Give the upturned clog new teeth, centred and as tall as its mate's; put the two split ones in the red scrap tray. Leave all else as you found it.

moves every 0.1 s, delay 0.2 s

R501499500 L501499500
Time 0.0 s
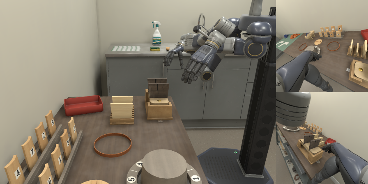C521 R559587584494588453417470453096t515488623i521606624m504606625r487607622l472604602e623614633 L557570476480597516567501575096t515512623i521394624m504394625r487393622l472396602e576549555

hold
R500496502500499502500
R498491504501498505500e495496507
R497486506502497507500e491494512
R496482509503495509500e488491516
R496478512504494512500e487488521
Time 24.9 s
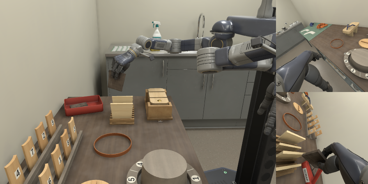C521 R466587528453588504442472424005t515536624i523556625m506556626r490542556l478542551e558561603 L581570376475597507531501595096t515512623i521394624m504394625r487393622l472396602e568549456

R452505505494516505500e481506472
R452507505494516505500e481508468
R454509505495515505500e482506466
R460512505496513504500
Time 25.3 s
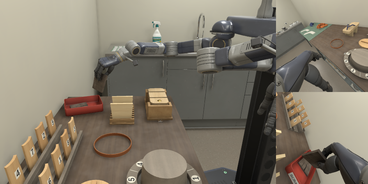C521 R444590531449586507427462443005t515536624i523556625m506556626r490542556l478542551e550563591 L581570376475597507531501595096t515512623i521394624m504394625r487393622l472396602e568549456

R467514504496511504500
R476517503497508503500
R484520502498506502500
R492523501
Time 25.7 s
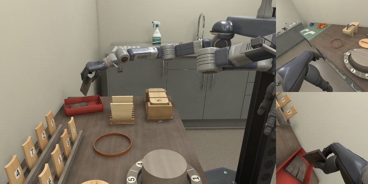C521 R429597533447584511421456458005t515536624i523556625m506556626r490542556l478542551e545566578 L581570376475597507531501595096t515512623i521394624m504394625r487393622l472396602e568549456

R498526500500501501500
R500526500
R501525500
R502520499
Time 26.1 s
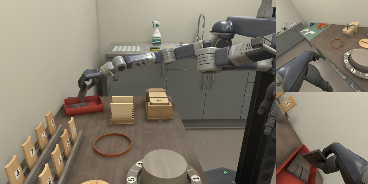C521 R426608534447584512420455460005t515536624i523556625m506556626r490542556l478542551e545570572 L581570376475597507531501595096t515512623i521394624m504394625r487393622l472396602e568549456

R503514499
R504509501
R506505502t501510497i499494498m499494497r500501500
R508503503t500504499i500498499m500498499
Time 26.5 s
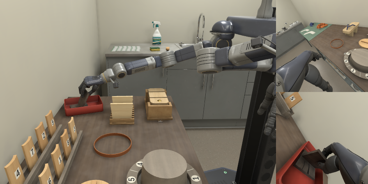C521 R426615534447584512420455460005t515536624i523556625m506556626r490542556l478542551e545573570 L581570376475597507531501595096t515512623i521394624m504394625r487393622l472396602e568549456

R508504504t500499500i500501500m500501500r500499500e504503507
R506502502t500499500i500502500m500503500r500499500e501500504
Rt500498499i500504500m500504500
Rt500497499i500504500m500505500
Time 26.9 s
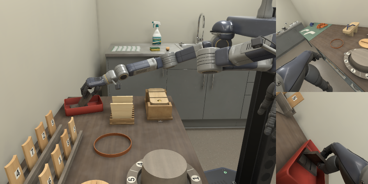C521 R429617535447584512420455460009t515533625i523558626m506557626r490542556l478542551e547576574 L581570376475597507531501595096t515512623i521394624m504394625r487393622l472396602e568549456

Rt500491500i500509500m500510500r500500503l500498504
Rt500493500m500508500r500499503l500499503
Rr500499507l501498506
Rt500499500l500500503
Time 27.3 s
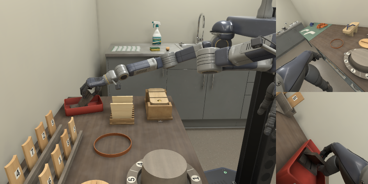C521 R429617535447584512420455460025t515526624i523566625m506566625r490541559l478541553e547576574 L581570376475597507531501595096t515512623i521394624m504394625r487393622l472396602e568549456

R502498500l500500503
Rr500500502l500500502
Rr500500502
hold
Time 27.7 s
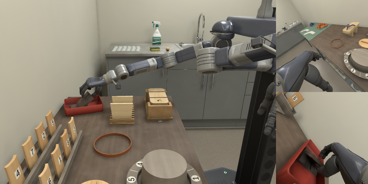C521 R429617535447584512420455460028t515524624i523568625m506568625r490541564l478540557e547576574 L581570376475597507531501595096t515512623i521394624m504394625r487393622l472396602e568549456

Rl501500501
R504500501r500500501
R509501503l500499501
R512501505l500499501
R514500507
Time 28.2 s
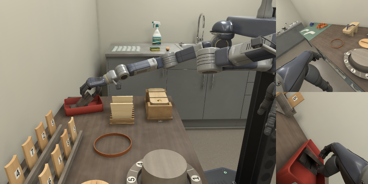C521 R430617535447584512420455460028t515524624i523568625m506568625r490541566l479540559e548577576 L581570376475597507531501595096t515512623i521394624m504394625r487393622l472396602e568549456

R517498507
R519494508
R519489509
R519484509t500502500
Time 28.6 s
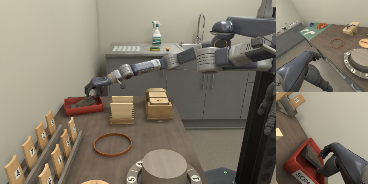C521 R437617539447584512420455460028t515525624i523568625m506568625r490540566l479539560e553581583 L581570376475597507531501595096t515512623i521394624m504394625r487393622l472396602e568549456

R517479505501499500500t500501500i500499500m500499500e507493518
R513474499502496499500t500506499i500497499m500497499r500500499l500500499
R513477493503491498500t500501500i500499500m500499500r499500500l501500500
R517486488505487497500t500505499i500497499m500497499r500500499l500500499
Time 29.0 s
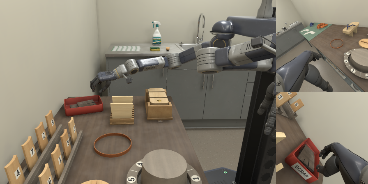C521 R444608541446584512421455458025t515527624i523566625m506567625r490540566l479539560e556578591 L581570376475597507531501595096t515512623i521394624m504394625r487393622l472396602e568549456

R520493487507484497500t500500501i500500501m500500501r500500501l500500501
R521495486507483497500t500502500i500499500m500498500r500499500l500500499
R521495487506484496500t500499501i500501501m500501501r500500501l500500501
R521495486506484496500
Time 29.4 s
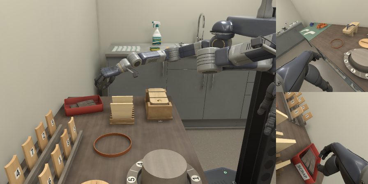C521 R452604535448585508431464437021t515529624i523565625m506565625r490540566l479539560e557569598 L581570376475597507531501595096t515512623i521394624m504394625r487393622l472396602e568549456

R520495486507483497500m500501500
R520496486507483497500
R521496487507483496500
R521495487506483496500
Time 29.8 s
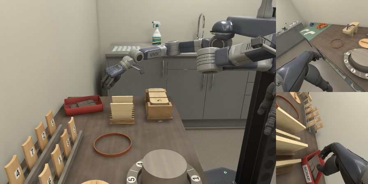C521 R460602529451587504448474418022t515529625i523566626m506566625r490540567l478539560e556561601 L581570376475597507531501595096t515512623i521394624m504394625r487393622l472396602e568549456

R520495486506483497500
R520496486507483497500e495495495
R520495486507484496500
R521496486507484496500
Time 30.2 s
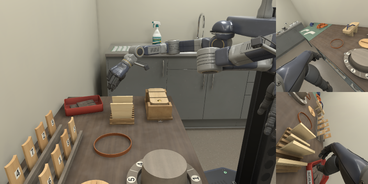C521 R469601523455589501470486406022t515529625i523566626m506566625r490540567l478539560e556560600 L581570376475597507531501595096t515512623i521394624m504394625r487393622l472396602e568549456

R520496486507484497500
R519496487506485497500
R515496490505488497500
R510497494503492498500
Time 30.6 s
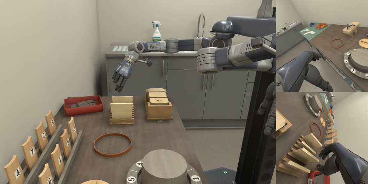C521 R477599518459591500491496401022t515529625i523566626m506566625r490540567l478539560e554558598 L581570376475597507531501595096t515512623i521394624m504394625r487393622l472396602e568549456

R506498496501496499500
hold
hold
hold
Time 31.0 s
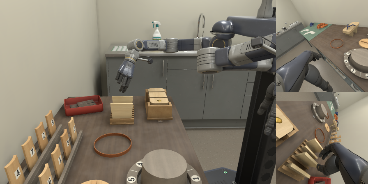C521 R480599515461592499501500400022t515529625i523566626m506566625r490540567l478539560e552557596 L581570376475597507531501595096t515512623i521394624m504394625r487393622l472396602e568549456

hold
hold
R501500500
hold
R501500500
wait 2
R501504500t500502500i500498500m500499500l501500499
R501510499t500501500m500498500e499502498
R500518499
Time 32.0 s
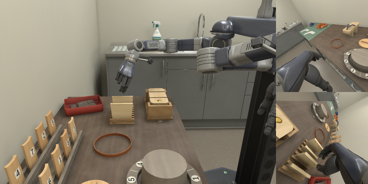C521 R480599515461592499501500400022t515529625i523566626m506566625r490540567l478539560e552558595 L581570376475597507531501595096t515512623i521394624m504394625r487393622l472396602e568549456

R500523499501499500500
R501525499
R501523500500500501500
R502518500
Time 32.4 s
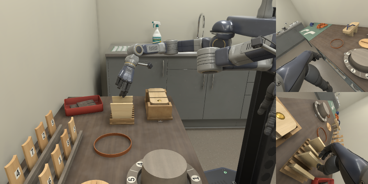C521 R480608515461592500502500400019t515530625i523564626m506564625r490540567l479539559e552562594 L581570376475597507531501595096t515512623i521394624m504394625r487393622l472396602e568549456

R501512500
R501506500
hold
hold
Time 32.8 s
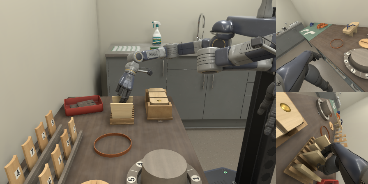C521 R480615515461592499502500400019t515530625i523564626m506564625r490540567l479539559e553566594 L581570376475597507531501595096t515512623i521394624m504394625r487393622l472396602e568549456

Rt500504500i500494500m500496500
Rt500505500i500493500m500495500
Rt499505500i500493499m500495500
Rt499505500i500493499m500495500
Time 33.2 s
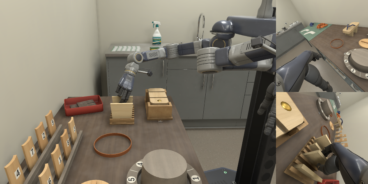C521 R480615515461592500502500400012t516533625i524559626m506561625r490540567l479539559e553566594 L581570376475597507531501595096t515512623i521394624m504394625r487393622l472396602e568549456

Ri500496500m500495500
Rt500500499i500499500m500494500
Rt501506498i499497499m500498499r500500499
Rt501512496i499495497m500497497r500500497l500500498
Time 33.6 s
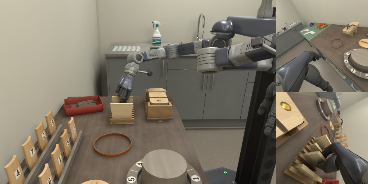C521 R480615515461592499502500400008t515534625i524556626m506556626r490540567l479539559e553566594 L581570376475597507531501595096t515512623i521394624m504394625r487393622l472396602e568549456

Rt501518494i499493497m500496496l500500497
Ri498492497m499494497r500500497
R502498500r500500497l501500497
R501493500t501515495i498491497r500500497e498493500
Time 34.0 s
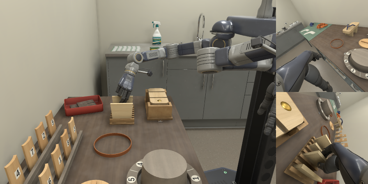C521 R480615515461592499502500400005t515536624i524556626m506556625r490540563l479539557e553566594 L581570376475597507531501595096t515512623i521394624m504394625r487393622l472396602e568549456

R501485500r500500497l501501498
R502473500r500500497l500500498
R504463500499500500500
R515460503497500500500r500501497l500501498e505483512
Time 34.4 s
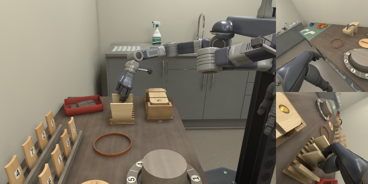C521 R480609515461592499502500400005t515536624i524556626m506556625r491540560l479540554e552562595 L581570376475597507531501595096t515512623i521394624m504394625r487393622l472396602e568549456

R528462505495500500500e514487522
R540472508492500500500e523499528
R547483509490500499500r499501499l500501499e530509531
R549489509490500499500e534515529
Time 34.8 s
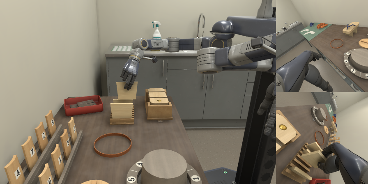C521 R491594517460591492502492400005t515536624i524556626m506556625r491541557l479541552e559557604 L581570376475597507531501595096t515512623i521394624m504394625r487393622l472396602e568549456

R550492509490500499500e538518527
R550492509490500500500r500501499e541518524
R549493509490500500500e543520520
R543498508491500499500e540521514
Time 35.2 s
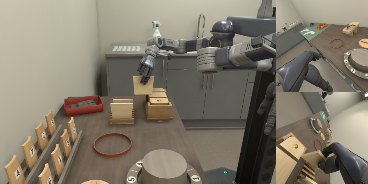C521 R513590521461589479501477403005t515536624i524555626m506556625r490542557l479541551e576564617 L581570376475597507531501595096t515512623i521394624m504394625r487393622l472396602e568549456

R534505506493500499500e534520508
R519510502
R506510500
R500507499
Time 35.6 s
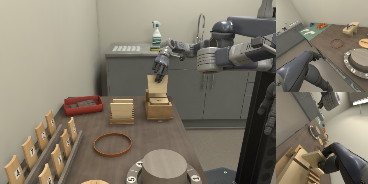C521 R527591523461587470501467405005t515536624i524555626m506556625r490542556l479541551e591572621 L582570377475597507531501595096t515512623i521394624m504394625r487393622l472396602e568549456

R500503500
R501501500
hold
hold
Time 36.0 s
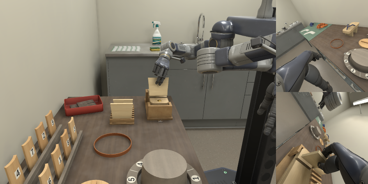C521 R527593523461587470501468405005t515536624i524555626m506556625r490542556l479541551e592574621 L581570376475597507531501595096t515512623i521394624m504394625r487393622l472396602e568549456

hold
R502503502497500499500
R503506504496501499500
R502506505497501500500
R501505504
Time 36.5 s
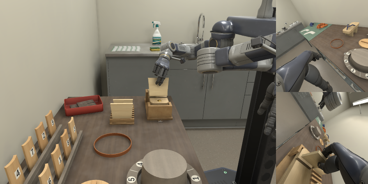C521 R527594523462587467500465406005t515536624i524555626m506556625r490542556l479541551e594577621 L581570376475597507531501595096t515512623i521394624m504394625r487393622l472396602e568549456

R501504504
R501502504
R501501504
R501501504
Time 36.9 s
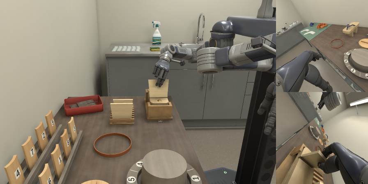C521 R527597525461586466500463407005t515536624i524555626m506556625r490542556l479541551e597579620 L581570376475597507531501595096t515512623i521394624m504394625r487393622l472396602e568549456

R502501503
R502500502501500500500
R501500497506500500500
R501501492511500500500e476471505
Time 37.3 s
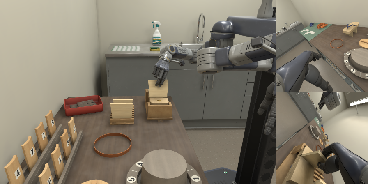C521 R527597527462586466500464407005t515536624i524556626m506556625r490542556l479541551e598580620 L581570376475597507531501595096t515512623i521394624m504394625r487393622l472396602e568549456

R501502489515500500500
R501502487516500500500
R501505487515500500500
R501507488513500500500
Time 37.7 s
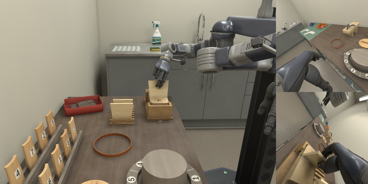C521 R527598524462591482500481402005t515536624i524556626m506556625r490542556l479541551e586565621 L581570376475597507531501595096t515512623i521394624m504394625r487393622l472396602e568549456

R501506493508500500500
R502503498
R502500500
R502500500i498491496m500493496r500501499l500501500
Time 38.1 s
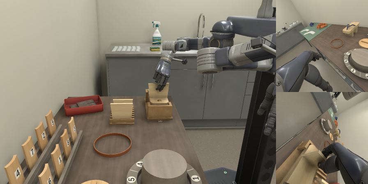C521 R527600520462592496500496400005t514536624i524555626m506556625r490542556l479541551e577559619 L581570376475597507531501595096t515512623i521394624m504394625r487393622l472396602e568549456

Rt503514495
hold
Rt502511497i498493498m500495498
Rt500504499i499498499m500498499
R501499500t500499500i500501500m500501500
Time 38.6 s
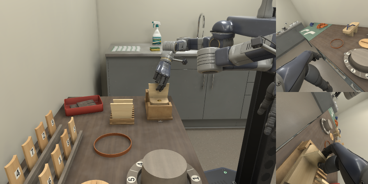C521 R527600521462592496500496400006t514535624i523555626m506556625r490543556l478542551e577559619 L581570376475597507531501595096t515512623i521394624m504394625r487393622l472396602e568549456

Rt500498500i500502500m500502500
Rt500497500i500503500m500503500
Rt500496500i500504500m500504500
Rt500495500i500508500m500507500r500500503l500499501
Rt501497500r500499504l501497504
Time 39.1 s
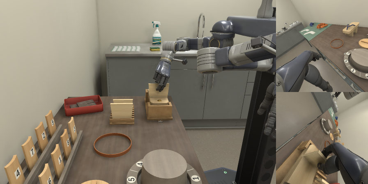C521 R527600521462592496500496400011t514532624i523558625m506559625r490543556l478542551e577559618 L581570376475597507531501595096t515512623i521394624m504394625r487393622l472396602e568549456

Rt501498500r500498507l501498506
Rr500499504l500499503
Rl500500502
Rr500500502l500500502
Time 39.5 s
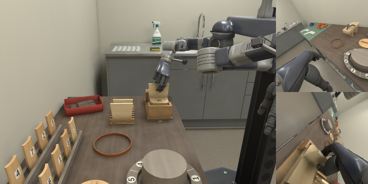C521 R527600521462592496500496400022t515528624i524566626m506565625r490541562l478540556e577559618 L581570376475597507531501595096t515512623i521394624m504394625r487393622l472396602e568549456

hold
R501498500r500500502l500500502
R501496500r500500502
R502492500
R502486499r500499501l501500501e497490500
R500475498r500499501e495484500
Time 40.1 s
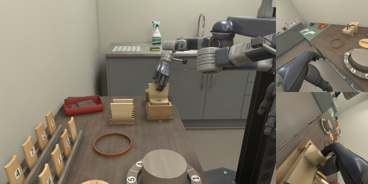C521 R527599521462592496500496400022t515528624i524566626m506565625r490541565l478540559e577558619 L581570376475597507531501595096t515512623i521394624m504394625r487393622l472396602e568549456

R496467496e490481496
R482474489e479485488
R467488480501500500500e466491476
R460501475e465498473
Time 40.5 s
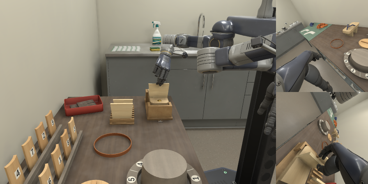C521 R527590520462592496500496400022t515528624i524566626m506565625r490540566l479540559e575552618 L581570376475597507531501595096t515512623i521394624m504394625r487393622l472396602e568549456

R459509475501499501500e468502471
R460514476e471505470
R461514475501500501500
R460514475501500501500
